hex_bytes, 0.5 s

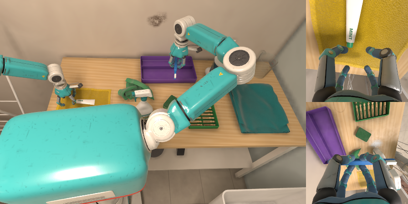R 162 688 693, 0 100 0, -79 0 -61, 18, tips 0 -16 123, 17 0 122, 0 16 123, -17 0 123. L -404 922 612, 0 100 -1, 84 0 -54, 59, tips 0 36 123, 36 0 123, 0 -36 123, -36 0 122. Base. Camera 992, 6 83 56, 100 -7 0

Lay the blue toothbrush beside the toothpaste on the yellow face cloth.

637AB780C7FC804550F898008008008008008008008008008008008008876B27BD82486B55FA358007CE8067CA800800800836800824800800800800800
